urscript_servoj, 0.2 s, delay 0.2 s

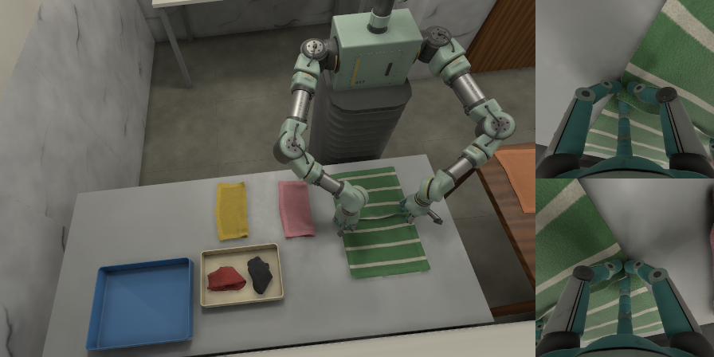R joints 79 25 -107 81 -120 79 6, 536 -140 817, 0 0 -100, -86 -52 0, 10, tips 0 -13 147, 7 4 148, -15 9 147. L joints 79 24 -107 83 -121 80 10, 528 129 816, 0 0 -100, 88 -48 0, 15, tips 0 13 146, 12 -7 147, -16 -11 146. Torso joints 414. Base. Camera 956 -416 2029, -48 -1 -88, 8 100 -5
servoj([1.3872, 0.4320, -1.8743, 1.4200, -2.0888, 1.3854, 0.1050]) # right
rq_move(236) # right
set_thumb([0.000, -0.013, 0.147]) # right
set_index([0.007, 0.004, 0.148]) # right
set_middle([-0.015, 0.009, 0.147]) # right
servoj([1.3750, 0.4244, -1.8593, 1.4488, -2.1173, 1.4004, 0.1769]) # left
rq_move(228) # left
set_thumb([0.000, 0.013, 0.146]) # left
set_index([0.012, -0.007, 0.147]) # left
set_middle([-0.016, -0.011, 0.146]) # left
set_torso([0.414])
set_base([0.000, 0.000, 0.0000])

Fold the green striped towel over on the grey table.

servoj([1.3817, 0.4222, -1.8757, 1.4097, -2.0879, 1.3860, 0.1044]) # right
rq_move(255) # right
set_thumb([0.000, -0.005, 0.147]) # right
set_index([0.000, 0.000, 0.147]) # right
set_middle([-0.010, 0.006, 0.147]) # right
servoj([1.3687, 0.4141, -1.8620, 1.4367, -2.1178, 1.4001, 0.1771]) # left
rq_move(255) # left
set_thumb([0.000, 0.013, 0.147]) # left
set_index([0.005, -0.002, 0.147]) # left
set_middle([-0.012, -0.007, 0.146]) # left
set_base([0.000, 0.000, 0.0002])
